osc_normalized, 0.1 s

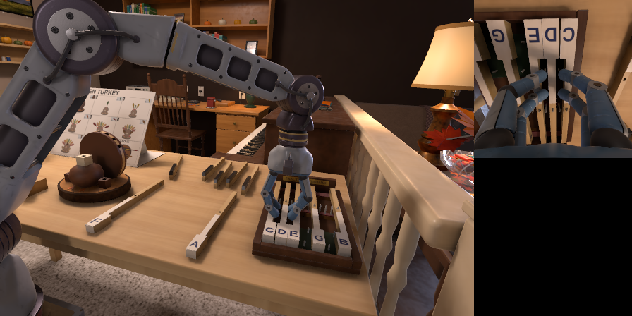R 607 -526 57, -4 1 -100, -6 100 2, 17, tips 18 -17 147, 18 17 146, -18 16 146, -18 -16 147. Camera 77 -564 344, 91 26 -31, 29 -96 3

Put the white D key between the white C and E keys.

[0.001, 0.026, 0.069, 0.000, 0.000, 0.000, 0.54, 0.000, -0.025, 0.000, 0.000, 0.025, 0.000, 0.000, 0.031, 0.001, 0.000, -0.019, 0.000]
